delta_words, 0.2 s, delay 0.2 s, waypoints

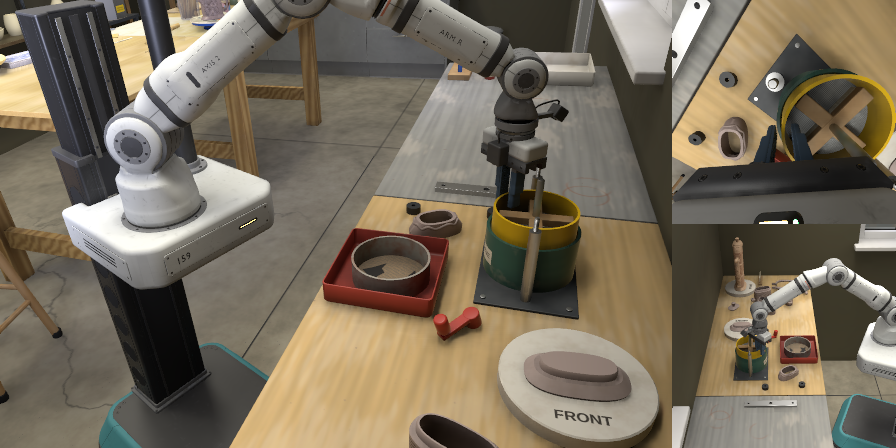R 283 475 866, 0 100 0, 45 0 -89, 20. Base. Camera 594, -3 51 86, 100 6 0

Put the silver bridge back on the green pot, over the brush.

R up 2 tipaway 0
